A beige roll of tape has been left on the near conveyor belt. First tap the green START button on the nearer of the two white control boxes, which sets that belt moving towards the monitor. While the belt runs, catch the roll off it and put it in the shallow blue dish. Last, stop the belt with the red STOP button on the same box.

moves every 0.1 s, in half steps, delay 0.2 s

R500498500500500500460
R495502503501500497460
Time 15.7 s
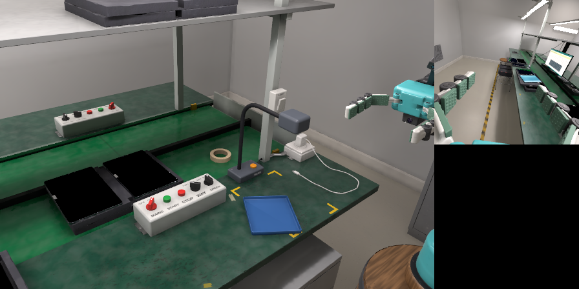C529 R574568396421514441441504580116

R488510507502500495460
R474522519501500488500
R457536530501502481500
R439550544505504470460
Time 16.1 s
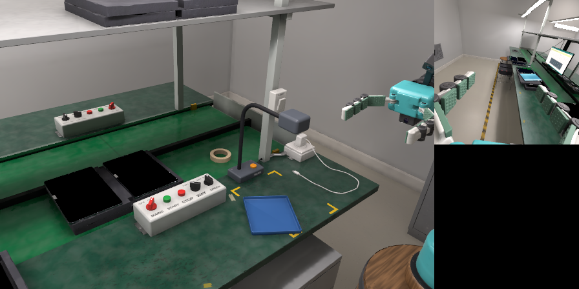C529 R571570398421517441441507580113

R425562554505506463460
R415568561508508460460
R412572565511510460460
R412572565513512461460
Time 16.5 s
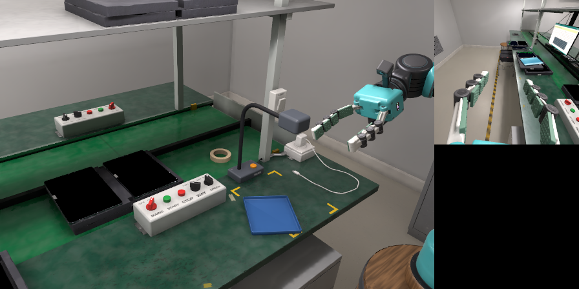C529 R555583409426538444447518583059

R412572565513516461460
R411572566515518465470
R411570568517520468500
R411570568518520470500
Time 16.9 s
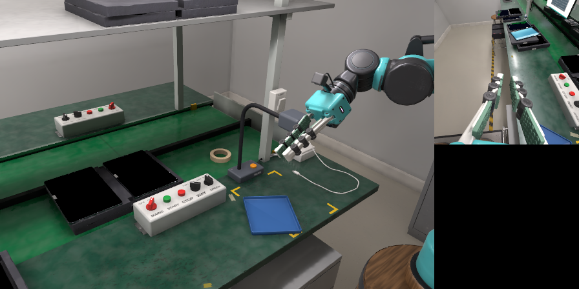C529 R536600423435561455461524589002

R413570567520522474500
R412570565520522478500
R412570565517522482500
R413572567518522486500
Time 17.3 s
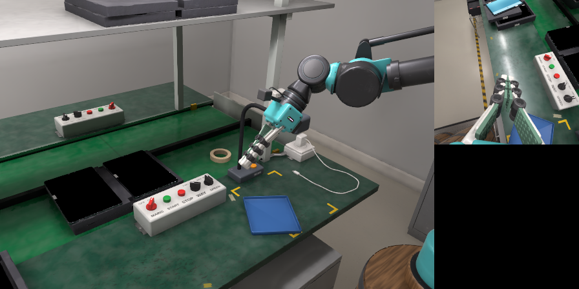C529 R517616438443578473479518596000

R415572566518522488500
R416570563518520491500
R418570562515518494500
R427564555512516496500
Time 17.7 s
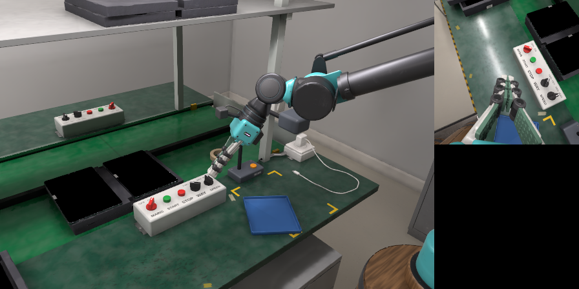C529 R498632452448585491495508600000

R440554545510512497500
R458540532508508498500
R475524520504506500500
R490510510
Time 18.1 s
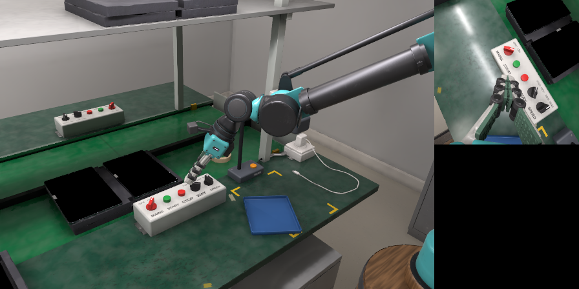C529 R484645462450587501504501600000

hold
hold
hold
hold
hold
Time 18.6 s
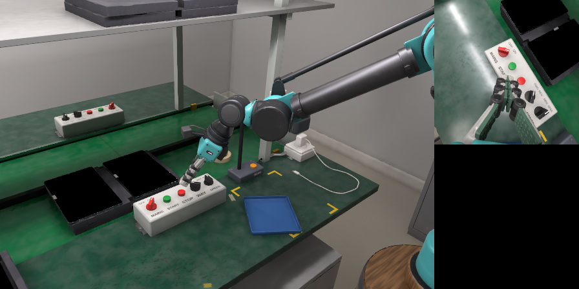C529 R482647463450587502506500600000

R502494499
hold
hold
R503496501
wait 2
R496500500
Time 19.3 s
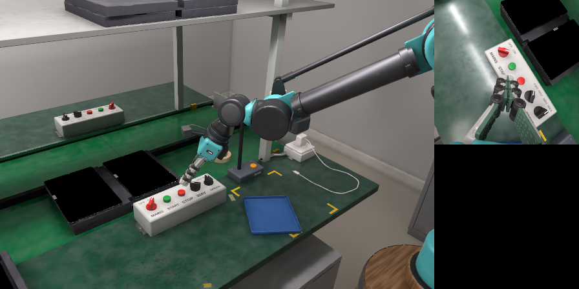C529 R482646463450587502505500600000

R484506504
R469516510
R457526514
R451538515
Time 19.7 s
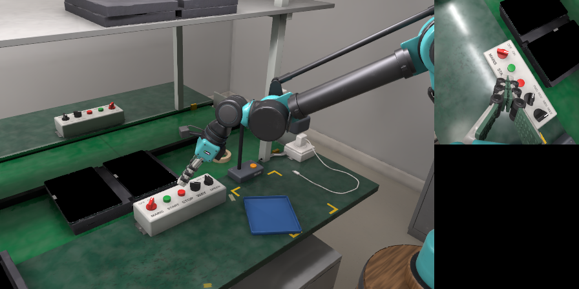C529 R479649465450587502505500600000

R455544513
R471540509
R488530504
R498520501
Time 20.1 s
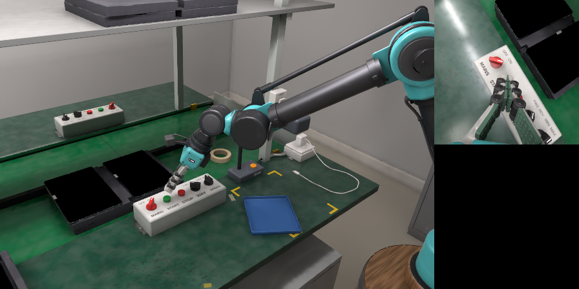C529 R469658467450587502505500600000

R500516500
R502510499
R503506501
hold
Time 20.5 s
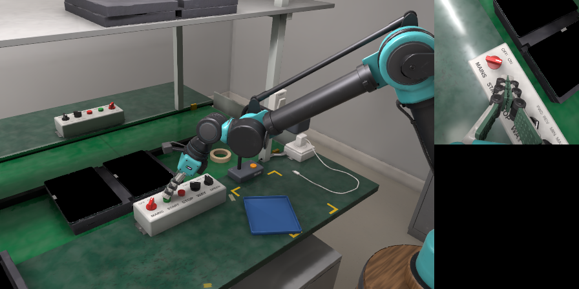C529 R469662468450586502506500600000

R503496501500498500540
R500480509502498499540
R497466520502500499540
R492466536500502500540
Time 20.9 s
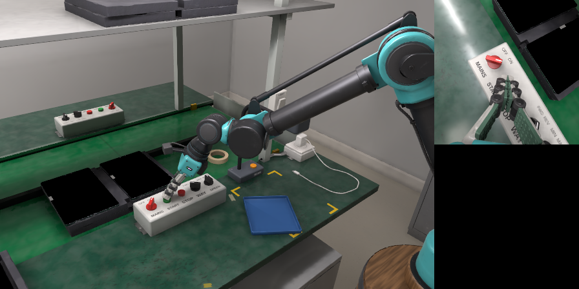C529 R469661468450587502505500600003

R489474551498502501540
R486486559500502500533
R487496561501504502500
R487502561
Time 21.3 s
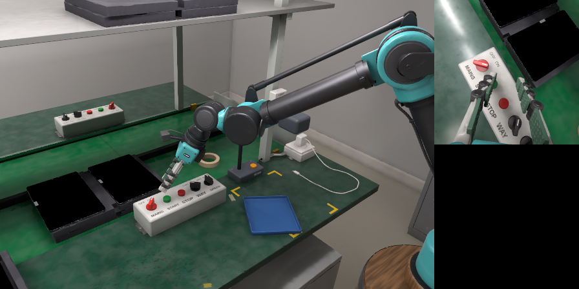C529 R466656478451587503506500600046

R487504561501506502500
R485508560501506502500
R486510559501506502500
R487510561501506502500
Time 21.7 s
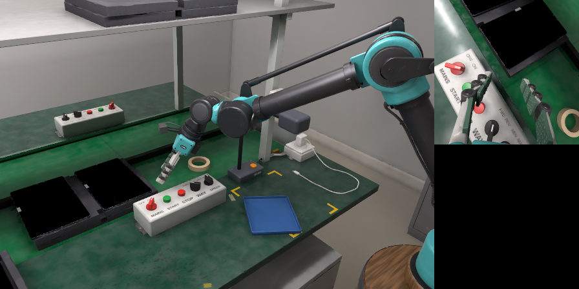C529 R463658492450586505509500600062

R486512559501506502500
R486514559501506502500
R486514559501504502500
R486514559501504502500
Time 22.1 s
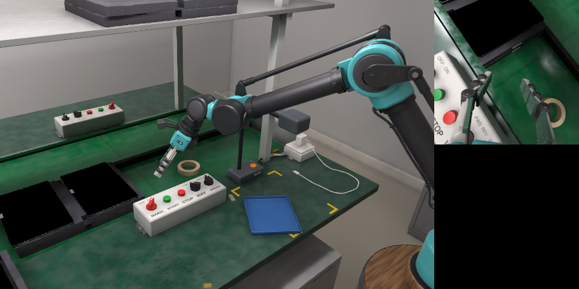C529 R459661505449586507514500599062

R487514557
R488514550
R490514544
R490512532
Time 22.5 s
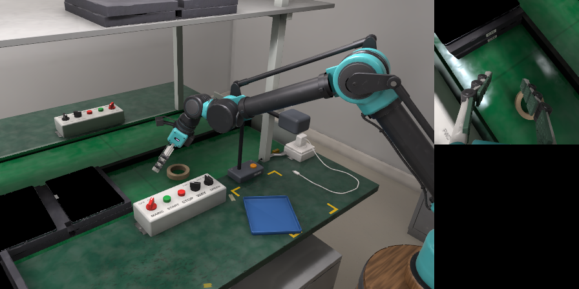C529 R456665517449586508515500599062

R488514520
R487516509
R486518503
R485520501
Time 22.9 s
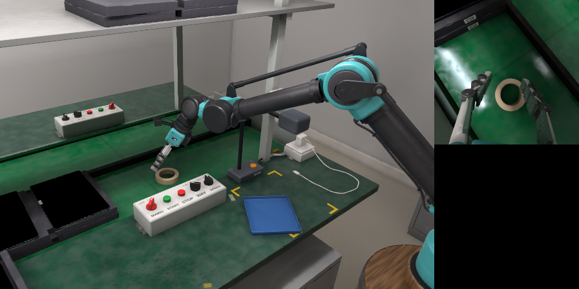C529 R453669522449586508515500599062

R485522501
R483524498
R478524493
R471524484
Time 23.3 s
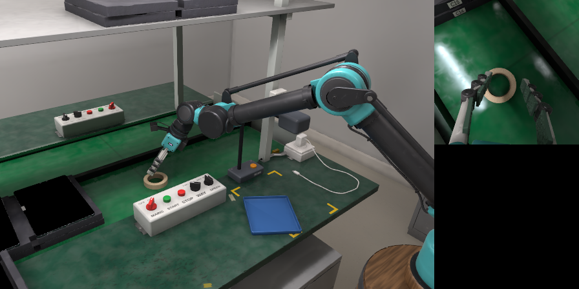C529 R450675523449586508515500599062

R464522474500500500460
R458520468500500500460
R457518466500500500460
R458512464
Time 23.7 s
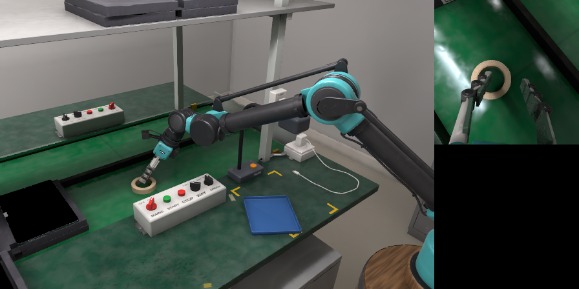C529 R442681518449586508515500599062

R459508465
R458502464501500502460
R460498467501500502460
R465494469500500500466
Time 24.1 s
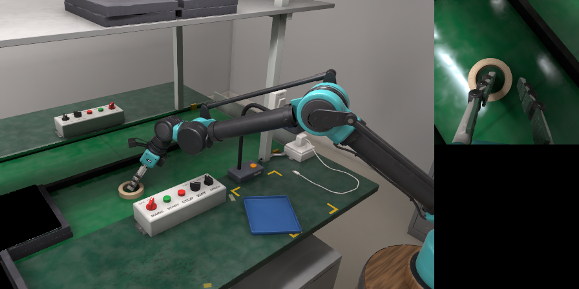C529 R432684511449586508515500599034

R473496476
R485496485
R494496494499500503500
hold
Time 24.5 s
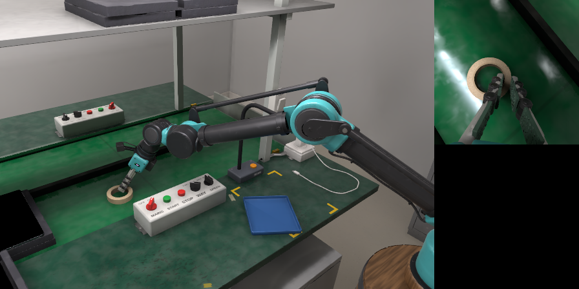C529 R426684505450586508515500599015

hold
hold
R503496501
hold
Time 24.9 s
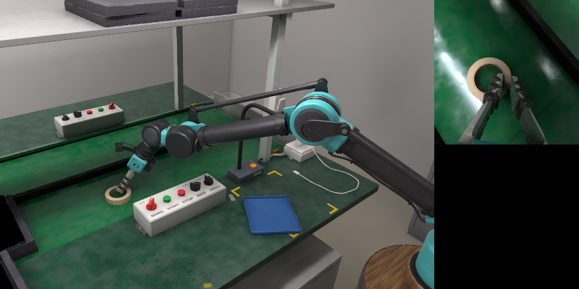C529 R425683505449586508515500599015

hold
R503490501
R505480502
R512460501
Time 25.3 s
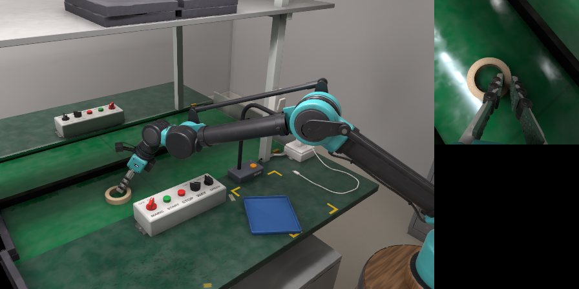C529 R425683505449586508515500599015

R521438498
R536424492
R552416483
R565418472
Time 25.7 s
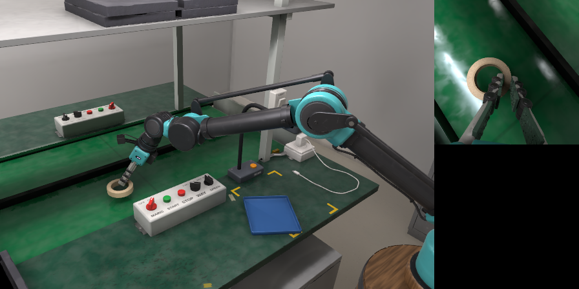C529 R430672505449586508515500599015

R574426465
R580438459
R583444456
R585452452
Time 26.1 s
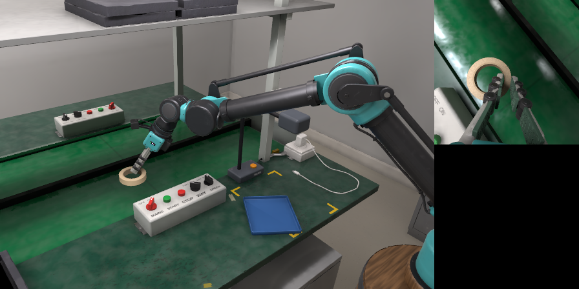C529 R445657498448585508516500599015

R589458450
R592464451499502498500
R594470452
R594474452
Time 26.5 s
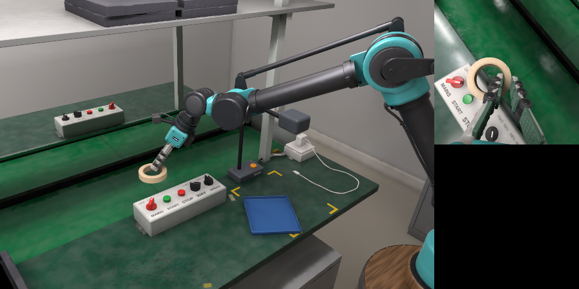C529 R463649487448585509516500599015

R595478454
R598484454
R599488456500502500500
R601492460
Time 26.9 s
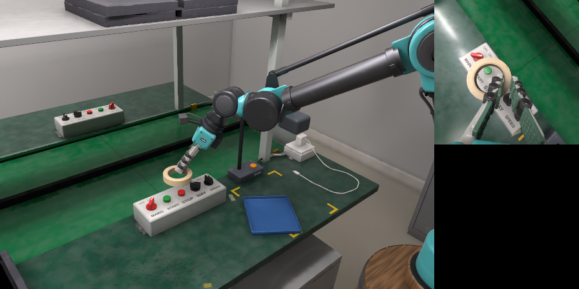C529 R484645477449585509516500599015

R601498464499502498500
R603504468
R603508472
R604514478
